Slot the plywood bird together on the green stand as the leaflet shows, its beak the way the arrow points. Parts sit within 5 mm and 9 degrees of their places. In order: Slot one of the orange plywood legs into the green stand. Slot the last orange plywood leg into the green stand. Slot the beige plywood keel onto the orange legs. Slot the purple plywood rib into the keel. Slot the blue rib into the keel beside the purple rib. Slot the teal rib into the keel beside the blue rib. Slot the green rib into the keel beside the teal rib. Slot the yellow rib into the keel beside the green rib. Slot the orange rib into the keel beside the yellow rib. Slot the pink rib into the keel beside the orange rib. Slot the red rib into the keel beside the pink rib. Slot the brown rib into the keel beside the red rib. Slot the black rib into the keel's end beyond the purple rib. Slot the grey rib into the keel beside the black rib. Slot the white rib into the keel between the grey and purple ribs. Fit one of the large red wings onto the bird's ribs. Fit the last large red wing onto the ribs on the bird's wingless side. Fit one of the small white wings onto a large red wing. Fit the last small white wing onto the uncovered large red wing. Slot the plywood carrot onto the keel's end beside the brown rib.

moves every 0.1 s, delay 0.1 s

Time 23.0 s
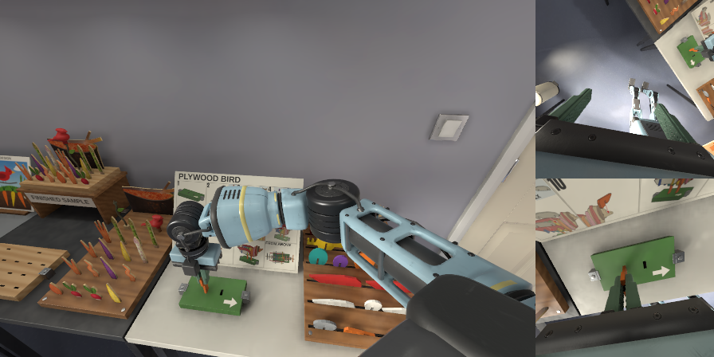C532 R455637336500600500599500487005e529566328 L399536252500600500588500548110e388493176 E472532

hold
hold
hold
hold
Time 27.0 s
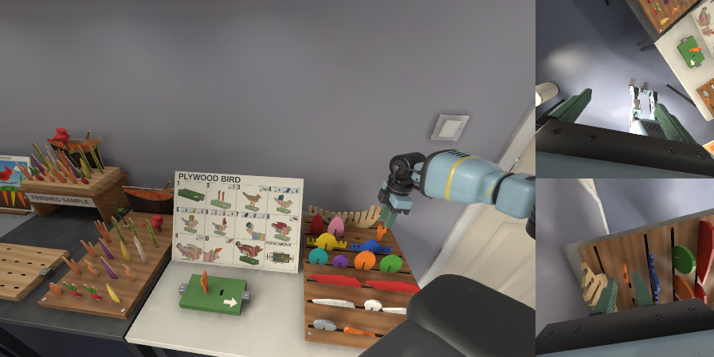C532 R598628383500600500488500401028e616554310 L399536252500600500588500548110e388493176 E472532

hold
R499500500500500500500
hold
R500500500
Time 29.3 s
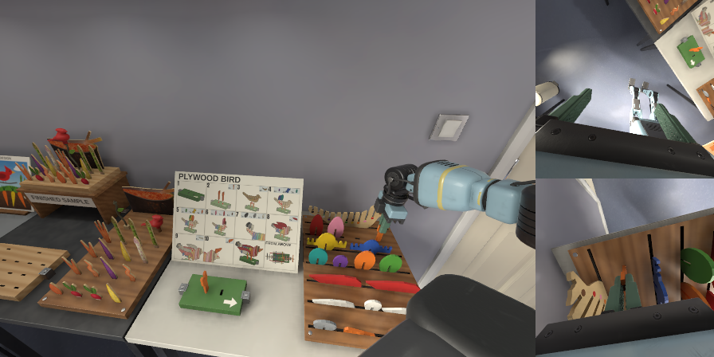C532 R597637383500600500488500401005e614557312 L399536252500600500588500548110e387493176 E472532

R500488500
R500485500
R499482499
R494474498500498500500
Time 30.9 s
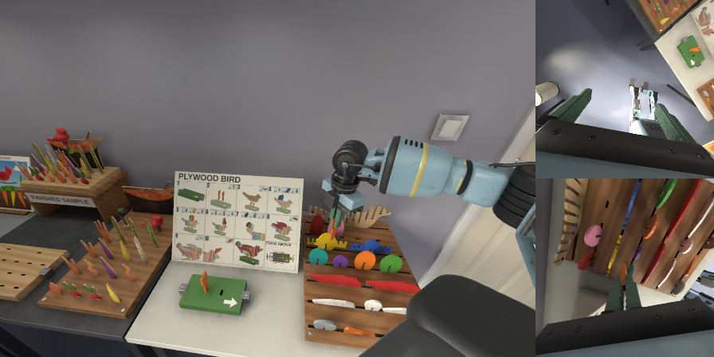C532 R545612363500600500548500412005e608551317 L399536252500600500588500548110e388493176 E472532

R448498481500482501500e471498518
R448498481500482501500
R448497482500483500500
R449499481499483500500
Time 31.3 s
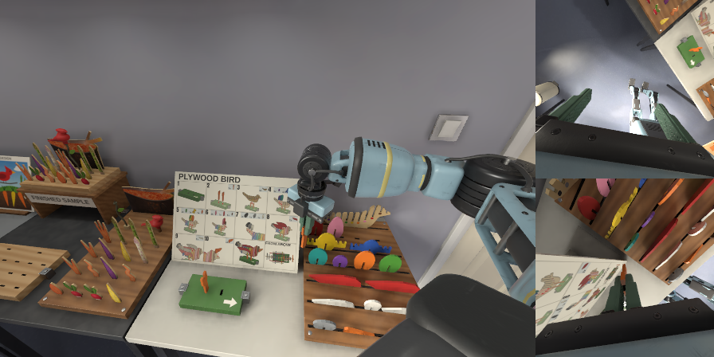C532 R522611355500600500570500429005e595552326 L399537252500600500588501548110e387493176 E472532

R448498482500482501500
R449498482500482500500
R449498481500483500500e455497511
R448500481500483500500
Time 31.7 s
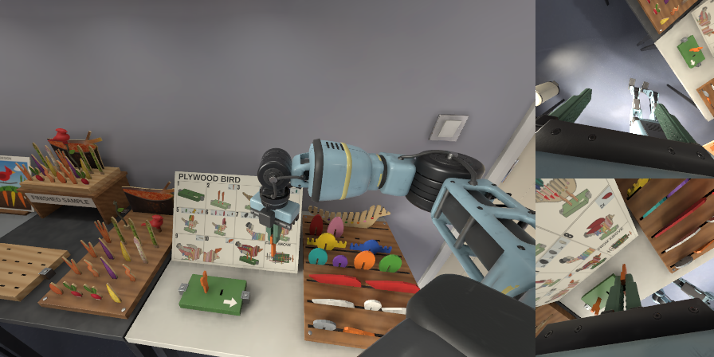C532 R500611347500600500586500450005e577553332 L399537252500600500588501548110e387493176 E472532

R449502481500482500500
R450508481500482501500
R452513483500484501500
R460522486500487500500
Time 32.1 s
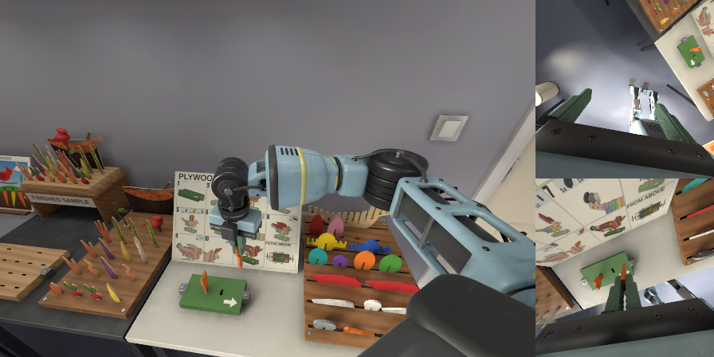C532 R478613339500600500597500474005e557553335 L399537252500600500588501548110e387493176 E472532

R469528489500490500500
R482529493500494501500
R492524498500497501500
R498518500
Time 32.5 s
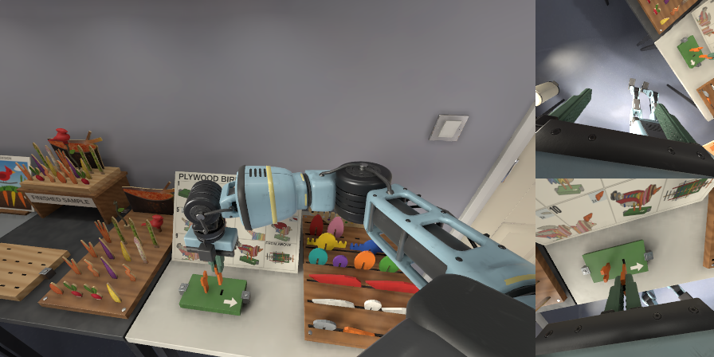C532 R466624335500600499599500487005e543559333 L399537252500600500588500548110e388493176 E472532

R500513500
R500509500
R500505500
R500503500
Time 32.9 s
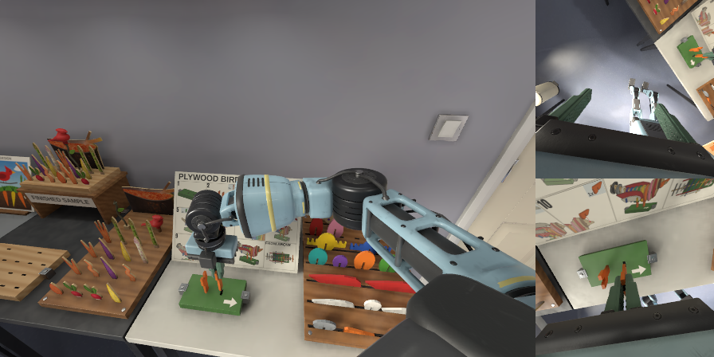C532 R466629335500600499599500487005e542562332 L399537252500600500588500548110e387493176 E472532

hold
hold
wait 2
R501501499501500502500
R502502499501500504500
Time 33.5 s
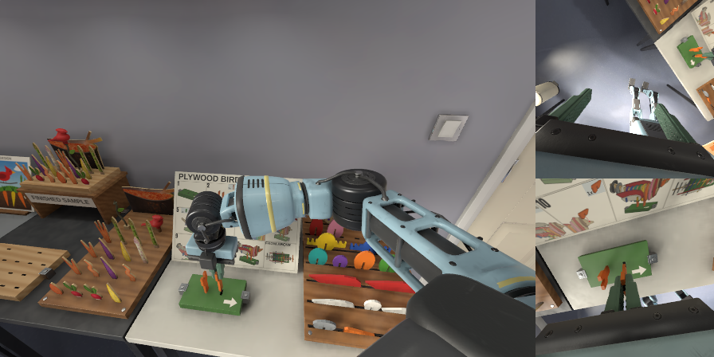C532 R466630335500600499599500487005e542563332 L399537252500600500588500548110e387493176 E472532

R503503500500500505500
R502503500500500505500
R502504500501499504500
R502503500501499504500
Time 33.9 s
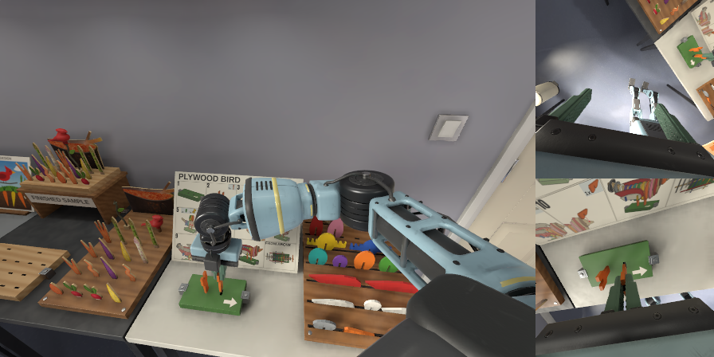C532 R467631335493600500599507487005e546564333 L399537252500600500588500548110e387493176 E472532

R504505500501500508500
R505506499501500511500
R505506499501500507500
R502504500
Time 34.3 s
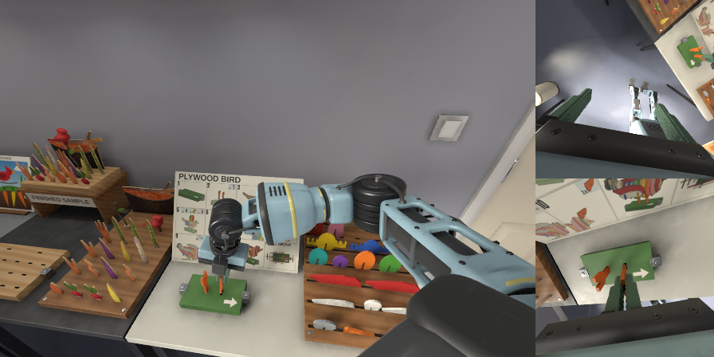C532 R468633334482598502598518488005e554566333 L399537252500600500588500548110e387493176 E472532

R501503500
R502502500
R503502499
hold
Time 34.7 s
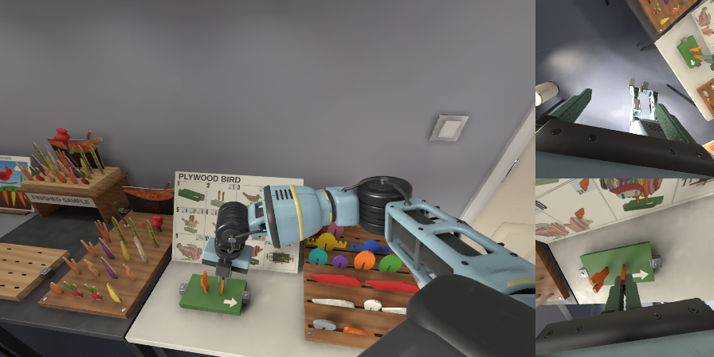C532 R469634335480598502597520488005e556567333 L399537252500600500588500548110e388493176 E472532

R500503500499500494500
R496503501498500488500
R493504501498500485500
R493504501498500486500
